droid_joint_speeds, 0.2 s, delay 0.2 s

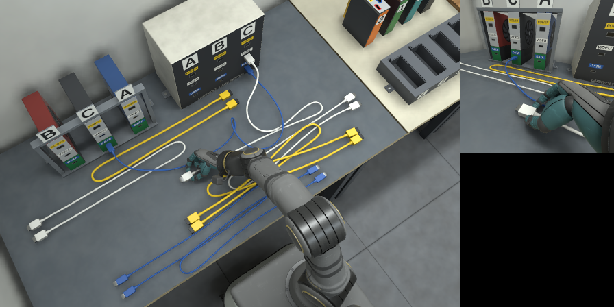R joints -20 14 -24 128 100 36 -72, 482 111 16, 2 64 -77, 100 -3 0, 7, tips 13 26 104, 13 53 105, 6 37 54. Torso joints 443. Base. Camera 87 238 1127, 32 -21 -92, -55 -84 0

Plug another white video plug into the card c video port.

[-0.06, -0.47, -0.01, -0.20, -1.08, -0.07, 1.15, 1.00, 0.000, 0.000, 0.000, 0.000, 0.000, 0.000, 0.000, 0.000, 0.000, 0.000, 0.000, 0.000, 0.00]
